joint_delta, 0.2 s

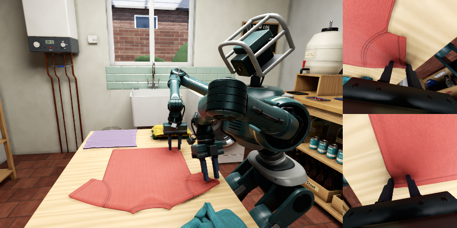R joints 116 35 -118 125 -80 68 -8, 345 -116 817, 0 0 -100, 100 2 0, 34. L joints 116 29 -117 137 106 -84 24, 254 166 824, -10 36 -93, -96 -27 0, 34. Torso joints 254. Base. Camera 491 795 1230, -13 -96 -26, -99 14 1

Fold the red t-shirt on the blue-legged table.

R496514492506488497495500 L492509486508479506502500 B500500500
